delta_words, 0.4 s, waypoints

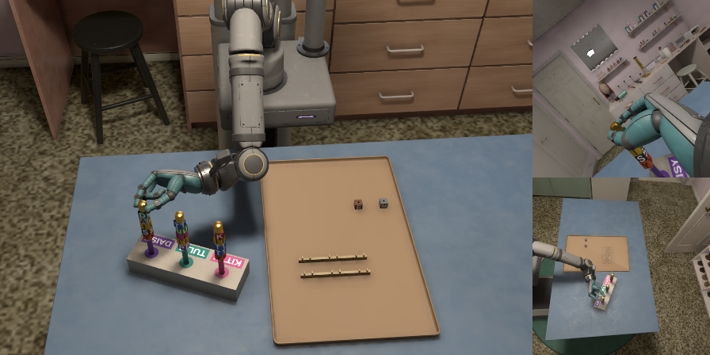R -217 837 751, -51 5 -86, -86 0 51, 4, tips 14 28 104, 13 52 105, 6 37 53. Base. Camera 1852, 0 71 70, 100 0 0

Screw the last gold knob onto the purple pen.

R left 3 away 2 ccw 42 open 4t499496500i500502500m500500501
